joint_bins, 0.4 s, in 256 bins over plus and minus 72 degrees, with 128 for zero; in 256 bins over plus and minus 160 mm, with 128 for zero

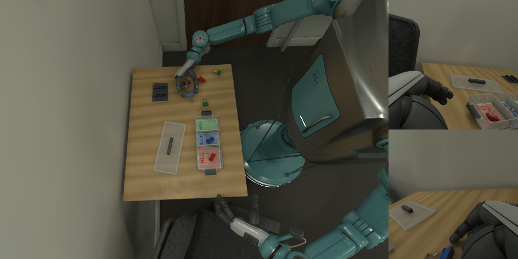R joints 34 33 -30 73 103 -51 -10, 534 -146 13, -23 81 -54, 96 28 2, 28, tips 15 17 124, 15 76 125, 7 44 74. L joints -9 23 32 118 84 -77 9, 378 289 92, 1 -82 -57, -100 -1 0, 96, tips 15 12 123, 21 -106 124, 4 -106 125. Torso joints 264. Base. Camera 508 278 737, 1 -33 -94, -100 2 -1

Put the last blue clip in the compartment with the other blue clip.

128 128 128 128 128 128 128 58 128 132 128 128 124 128 128 128 128 128 128 128 128 128 128 128 255 128 128 128 128 128 128 128 128 128 128 128 128 128
